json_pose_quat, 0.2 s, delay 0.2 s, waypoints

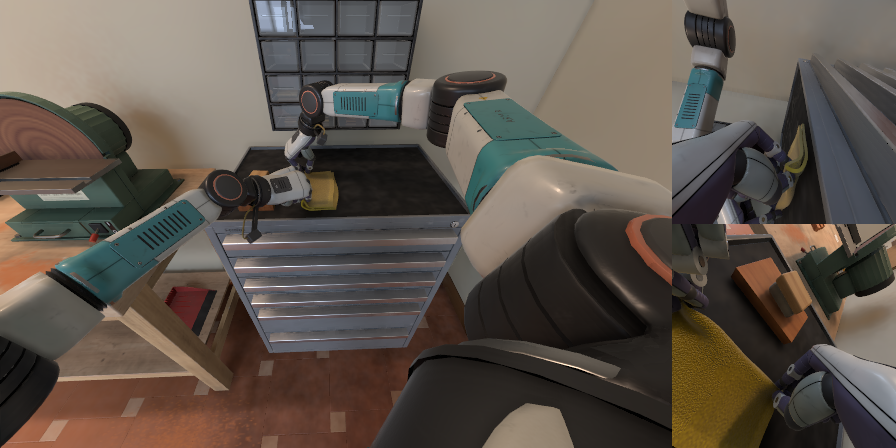R 608 -471 26, 2 -40 -92, 72 64 -26, 0, tips 20 47 119, 24 61 123, 8 52 121, -8 28 64, -17 31 57. L 497 -361 28, 40 -59 -70, 54 77 -34, 0, tips 15 -43 121, 23 -57 122, 5 -45 120, -8 -29 64, -17 -31 56. Camera 104 -62 362, 51 -55 -66, -73 -68 0
{"right": {"position": [0.608, -0.471, 0.026], "rotation": [0.089, 0.384, 0.901, -0.184], "gripper": 0.000, "thumb": [0.020, 0.047, 0.119], "index": [0.024, 0.061, 0.123], "middle": [0.008, 0.052, 0.121], "ring": [-0.008, 0.028, 0.064], "little": [-0.017, 0.031, 0.057]}, "left": {"position": [0.497, -0.361, 0.028], "rotation": [0.288, 0.215, 0.896, -0.260], "gripper": 0.000, "thumb": [0.015, -0.043, 0.121], "index": [0.023, -0.057, 0.122], "middle": [0.005, -0.045, 0.120], "ring": [-0.008, -0.029, 0.064], "little": [-0.017, -0.031, 0.056]}}

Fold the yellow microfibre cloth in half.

{"right": {"position": [0.607, -0.472, 0.027], "rotation": [0.090, 0.384, 0.901, -0.182], "thumb": [0.018, 0.052, 0.116], "index": [0.023, 0.053, 0.121], "middle": [0.006, 0.053, 0.120], "ring": [-0.009, 0.029, 0.069], "little": [-0.016, 0.031, 0.058]}, "left": {"position": [0.496, -0.361, 0.028], "rotation": [0.290, 0.215, 0.896, -0.257], "thumb": [0.017, -0.054, 0.115], "index": [0.022, -0.053, 0.121], "middle": [0.006, -0.050, 0.120], "ring": [-0.009, -0.029, 0.067], "little": [-0.017, -0.032, 0.060]}}
